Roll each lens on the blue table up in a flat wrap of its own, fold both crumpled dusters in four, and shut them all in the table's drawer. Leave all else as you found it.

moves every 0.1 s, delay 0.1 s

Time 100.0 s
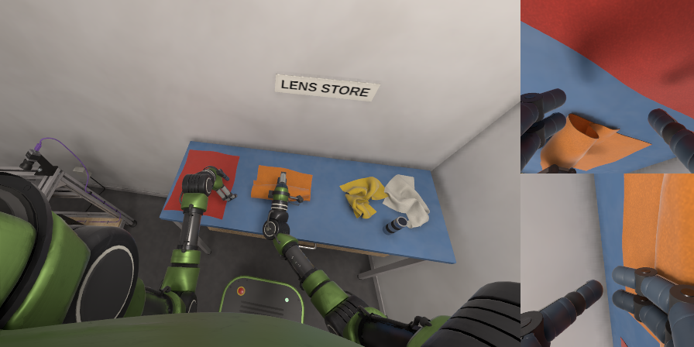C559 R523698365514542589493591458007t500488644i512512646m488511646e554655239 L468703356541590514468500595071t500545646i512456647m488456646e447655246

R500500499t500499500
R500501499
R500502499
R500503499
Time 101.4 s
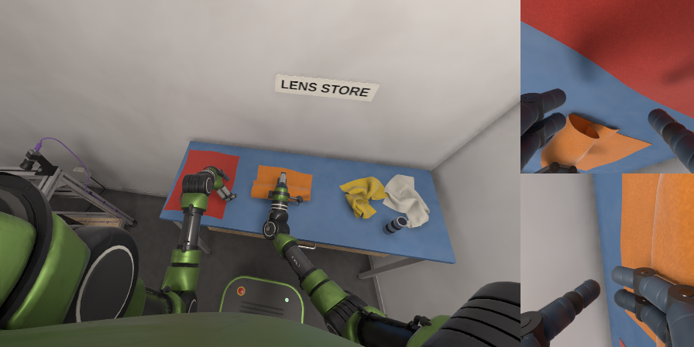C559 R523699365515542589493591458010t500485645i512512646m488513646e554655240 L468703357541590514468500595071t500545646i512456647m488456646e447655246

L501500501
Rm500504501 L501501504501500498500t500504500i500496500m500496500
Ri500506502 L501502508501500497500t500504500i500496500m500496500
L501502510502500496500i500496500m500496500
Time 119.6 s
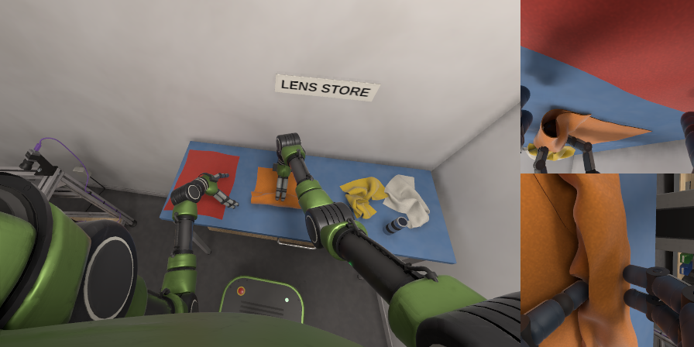C559 R521707348489571431489430429027t500477645i512521646m488521645e544634293 L468708356562576518471500596126t500575646i512426647m488426647e449654243

R501486503524500496500t500498500i500503500m500503501
R501487502525500496500t500498500i500504501m500505501
R501489502525500496500t500498500m500504501
R501490501524500496500m500503501
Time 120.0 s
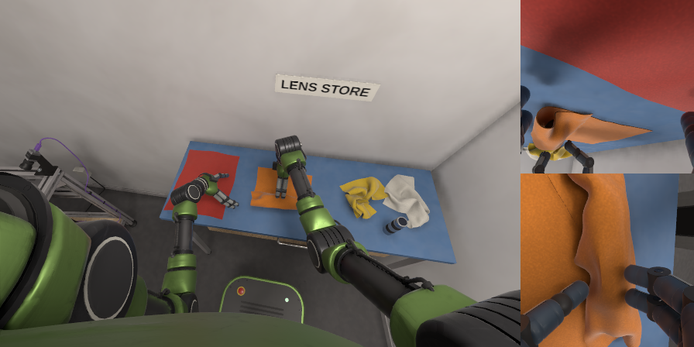C559 R521703351492587451486450414031t500475645i512523646m488523646e545643281 L468708356562576518471500596126t500575646i512426647m488426647e449654243

R500491500524500497500
R500492498524500497500t500501500i500499500m500499500
R500492496524500496500m500499500
R500493494524500496500t500502500
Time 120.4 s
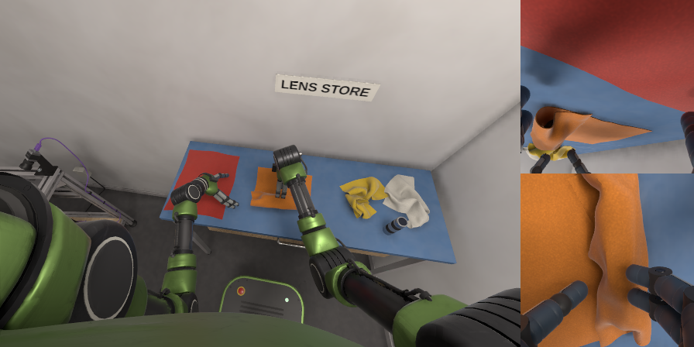C559 R521701351496597478484477404032t500475645i512524647m488524646e547650265 L468708356562576518471500596126t500575646i512426647m488426647e449655243

R500493493525500496500t500505499i500496499m500496499
R499493492525500496500t500501500i500499500m500499500
R499494491525500496500t500505499i500496499m500496499
R499494490524500496500t500500501i500500501m500500501
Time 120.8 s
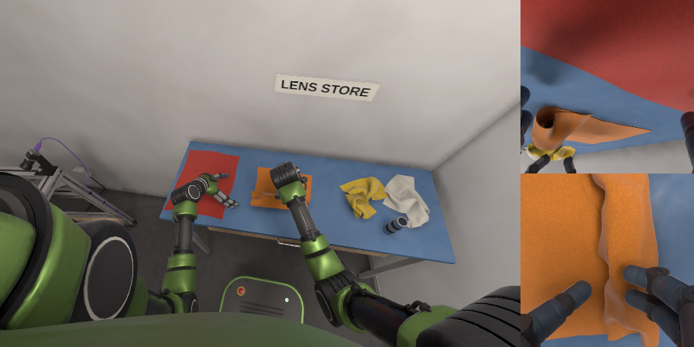C559 R521699351500600501484501401027t500478645i512522646m488522646e549653255 L468708356562576518471500596126t500575646i512426647m488426647e449655244

R499495490524500496500t500504499i500497499m500497499
R499496489524500497500t500500501i500500501m500500501
R499497490525499497500t500504499i500497499m500497499
R499498490525499496500t500500501i500501500m500500501
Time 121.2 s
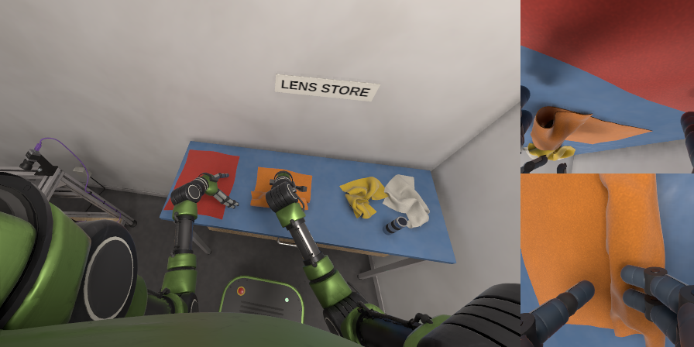C559 R521698348505596529484530406023t500480645i512520646m488520646e555655239 L468708356562576518471500596126t500575646i512426647m488426647e449655244

R499499490525500496500t500504499i500497499m500497499
R498499491524500496500t500500501i500500501m500500501
R498501492524500496500t500504499i500497500m500497500
R498501492524499496500t500499500i500501500m500501500
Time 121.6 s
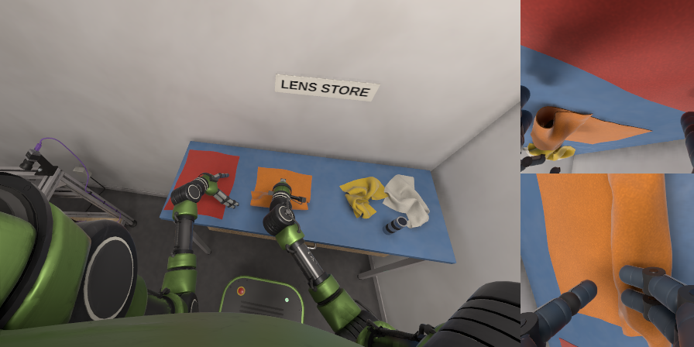C559 R521697347509586550486551415019t500482645i512519646m488519646e559655232 L468708356562576518471500596126t500575646i512426647m488426647e449655244

R499502493525499496500t500504499i500498499m500497499
R499503492525499496500t500500501i500498500m500497500
R499503493525499496500t500501500i500499500m500499500
R498504493525499496500t500504498i500497499m500496499
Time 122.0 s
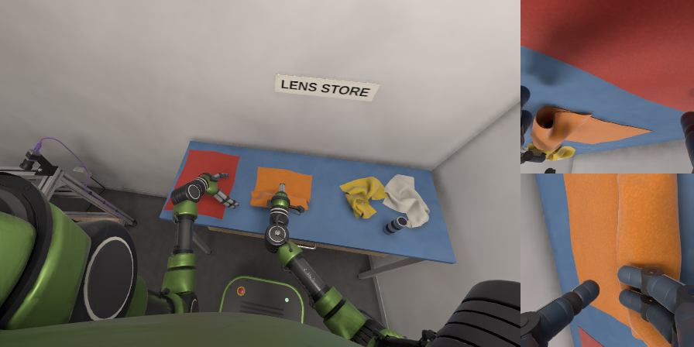C559 R521698345512570570489571431015t500484645i512517646m488517646e563655227 L468708356562576518471500596126t500575646i512426647m488426647e449655244

R498504494525499497500t500500501i500501500m500501500
R498503495523499497500t500502500i500499500m500498500
R498502496519499498500t500499501i500500501m500499501
R498501497513500498500t500501499m500499500
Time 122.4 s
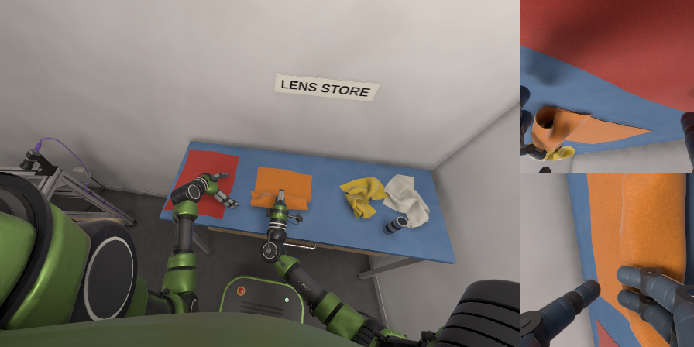C559 R520699344514550586492587451013t500486645i512517646m488516646e564654227 L468708356562576518471500596126t500575646i512426647m488426647e449655244

R499501498507500499500t500506498i500496499m500496499
Rt500500501i500501500m500499500
Rt500503499i500498499m500497499
Rt500496501i500499501m500501501
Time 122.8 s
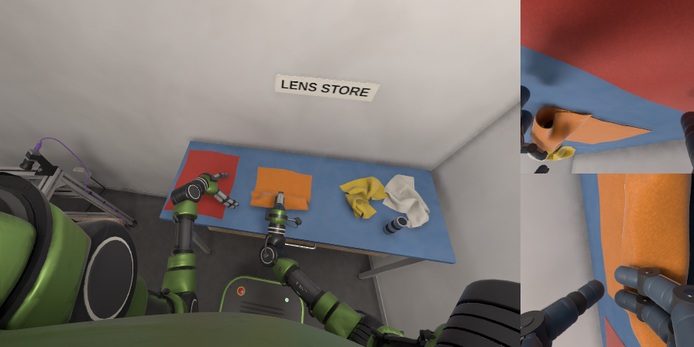C559 R520699344514542590493591458009t500488645i512515646m488513646e563655229 L468708356562576518471500596126t500575646i512426647m488426647e449655244

Rt500497501
hold
R500500499
R500503499
R500505499
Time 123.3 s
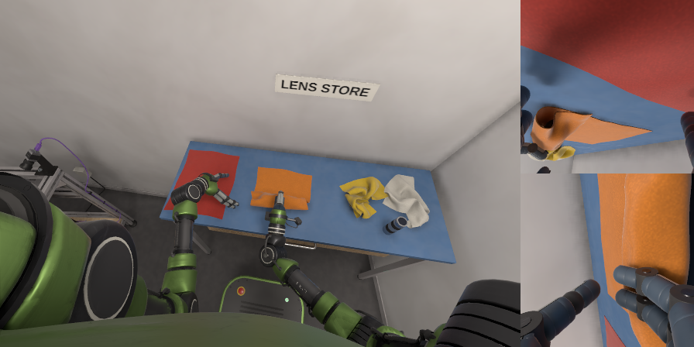C559 R520699344514542590493591458011t500485646i512514647m488514647e563655229 L468708356562576518471500596126t500575646i512426647m488426647e449655244

R500505500
R501503502
R501501505
R502499508
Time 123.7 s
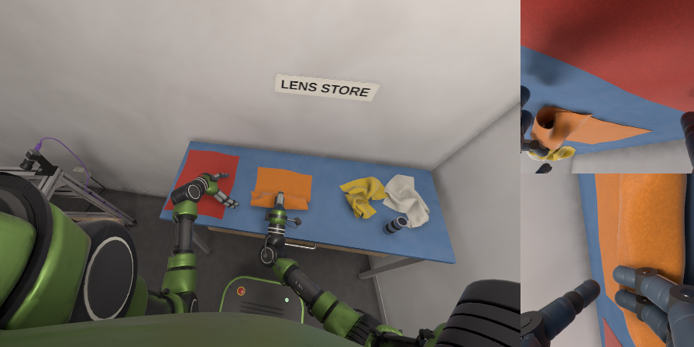C559 R520701344515542590493591458011t500485646i512513646m488513646e562655229 L468708356562576518471500596126t500575646i512426647m488426647e449655244

R502498510i500501500
R503498511
R503498512i500502501
R502498512m500502501
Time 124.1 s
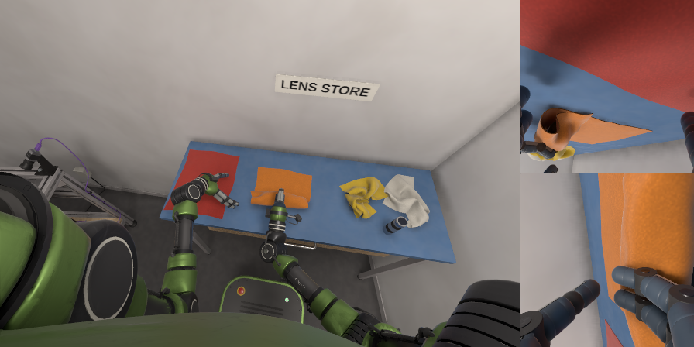C559 R521700347514542590493591458010t500485646i512513646m488513646e561655230 L468708356562576518471500596126t500575646i512426647m488426647e449655244

R502498512i500503501
R502498512m500503501
R502498512
R503499512m500502500
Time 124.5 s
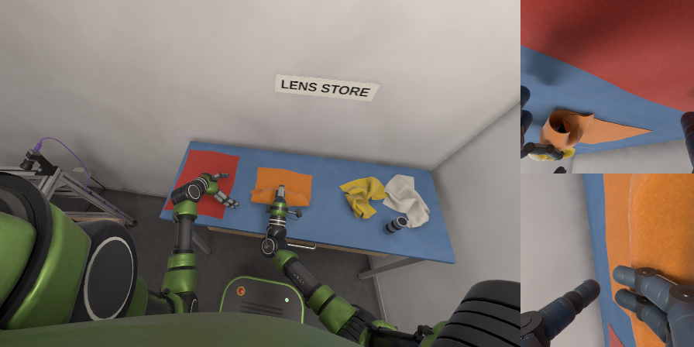C559 R521699351514542589493591458011t500485646i512513647m488514647e560655232 L468708356562576518471500596126t500575646i512426647m488426647e449655244

R503499512
R502499512
R502500512
R503501512i500503501
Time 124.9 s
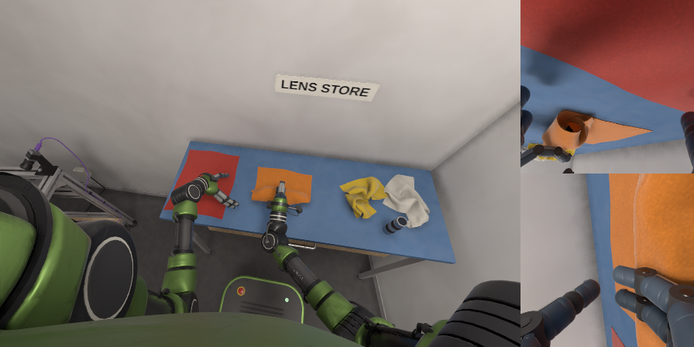C559 R522699355514542589493591458011t500485646i512513646m488514646e558655234 L468708357562576518471500596126t500575646i512426647m488426647e449655244

R503501512i500504501
R502502512m500503501
R502502512m500504501
R502502510i500505501
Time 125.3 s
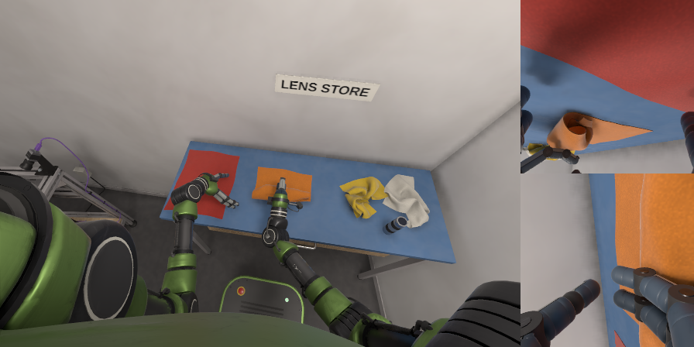C559 R522699359515542589493591458010t500485646i512512646m488512646e557655236 L468708357562576518471500596126t500575646i512426647m488426647e449655244

R502502507m500505502
Ri500506502m500506502
hold
Ri500507502m500507502
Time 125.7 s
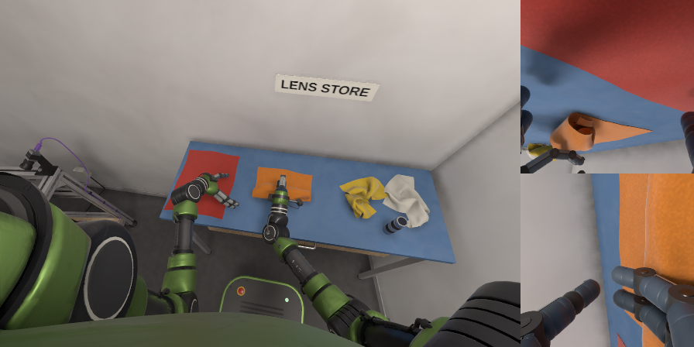C559 R523699362514542589493591458010t500485646i512512646m488512646e555655238 L468708356562576518471500596126t500575646i512426647m488426647e449655244

hold
Ri500507501
Rm500507501
R500503500i500507501
R501502505m500508502
R502502509i500507502m500508502
R503502513i500508502
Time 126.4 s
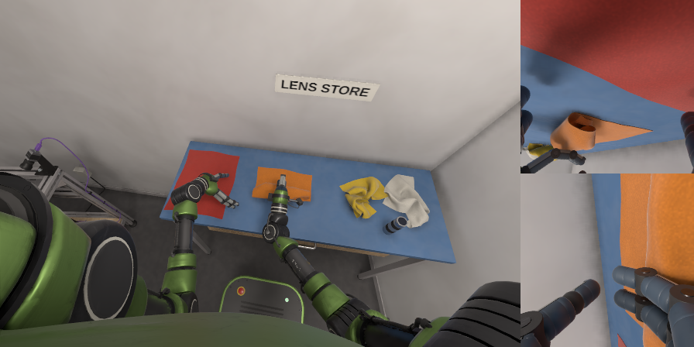C559 R523698363514542589493591458011t500485646i512513646m488513646e555655238 L468708357562576518471500596126t500575646i512426647m488426647e449655244

R503502514
R503503514
R503503514
R503503514
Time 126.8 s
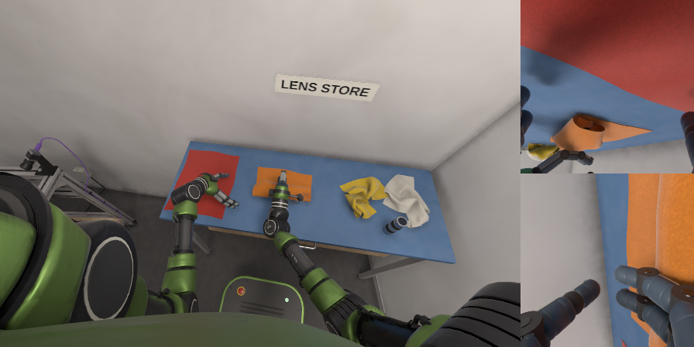C559 R524698367514542589493591458012t500485646i512515647m488514647e554655241 L468708356562576518471500596126t500575646i512426647m488426647e449655244

R503503514
R503502514i500505501
R503502514i500504501
R503503514m500505501
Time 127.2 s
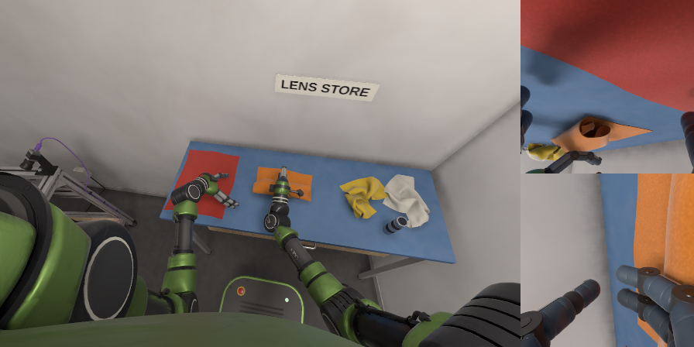C559 R524698372514542589493591458013t500485646i512516647m488516647e552655245 L468708357562576518471500596126t500575646i512426647m488426647e449655244

R503503512i500503501m500504501
R502503508i500502501
Ri500501500m500503501
Rm500502500
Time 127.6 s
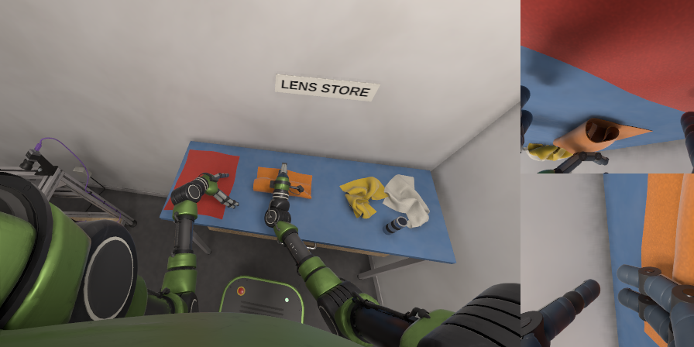C559 R525698376514543589493590458014t500485646i512517648m488516648e551654248 L468708356562576518471500596126t500575646i512426647m488426647e449655244

Ri500500499
Rm500502500
Ri500500499m500502500
R501501498
R501498497m500502500
R500495495i500501501
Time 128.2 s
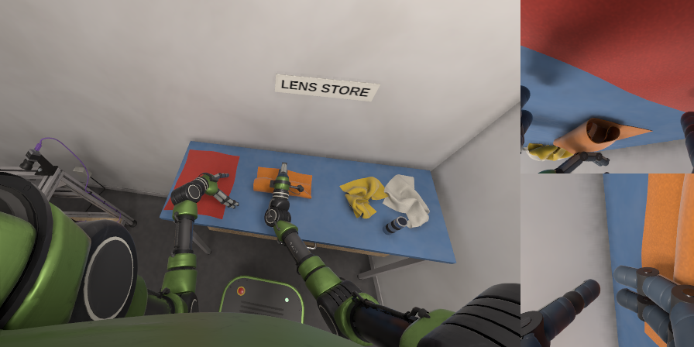C559 R525698376514543589493590458012t500485646i512514646m488515647e550654248 L468708356562576518471500596126t500575646i512426647m488426647e449655244

R499492490m500502500
R498492484m500501500
R497493479i500499500m500498500
R497496476
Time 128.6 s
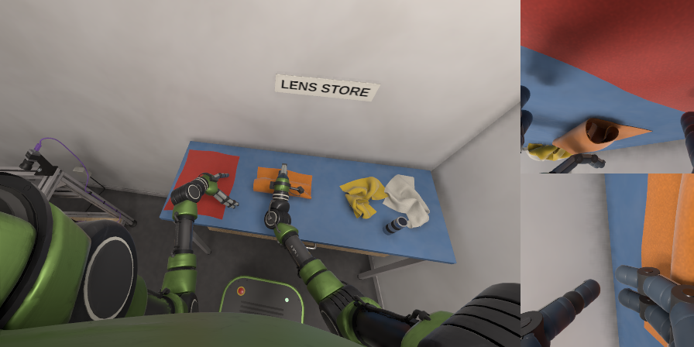C559 R525697373514543589493591458014t500485646i512515647m488517647e551655245 L468708356562576518471500596126t500575646i512426647m488426647e449655244

R497498475
R497500477
R497504478
R497507482
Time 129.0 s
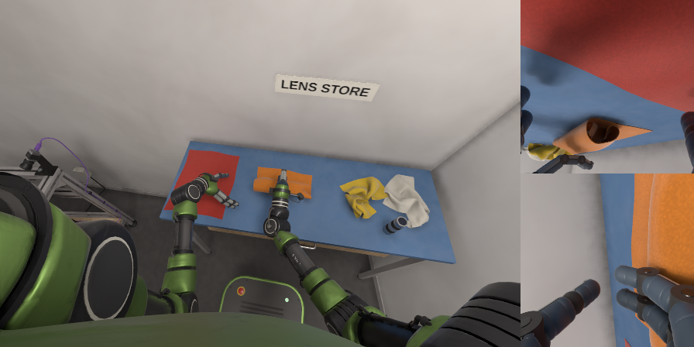C559 R524696366514542589493591458012t500485646i512515647m488515647e554655240 L468708356562576518471500596126t500575646i512426647m488426647e449655244

R498509487
R499508492
hold
R500503498
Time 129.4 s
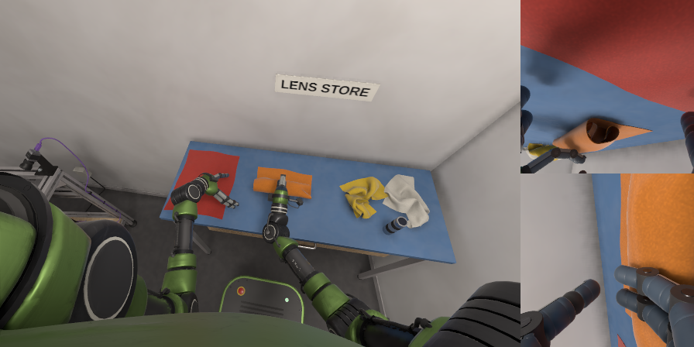C559 R523699362514542590493591458012t500485646i512515647m488515647e555655238 L468708356562576518471500596126t500575646i512426647m488426647e449655244

hold
R500500499
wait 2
R500501499
R500502500
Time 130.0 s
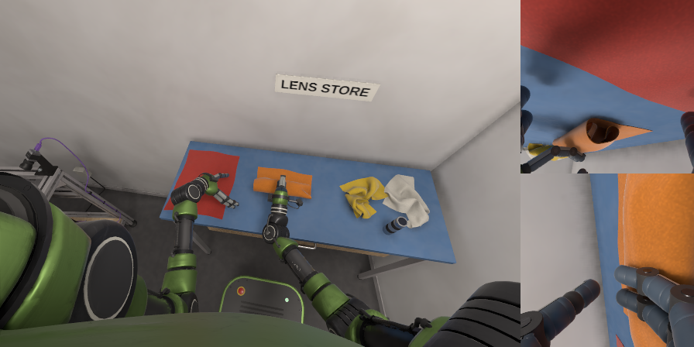C559 R523699362514542590493591458012t500485646i512515647m488515647e555655238 L468708356562576518471500596126t500575646i512426647m488426647e449655244

R501501505
R502499510
R503497514
R503496515
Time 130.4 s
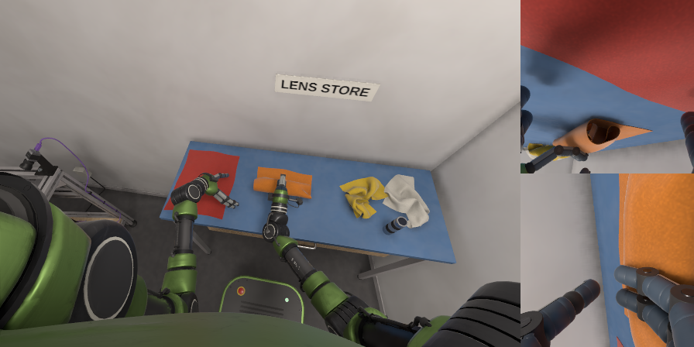C559 R523700364514542590493591459012t500485646i512515647m488514647e554655239 L468708356562576518471500596126t500575646i512426647m488426647e449655244

R503496516
R504497517
R504498517
R503499517
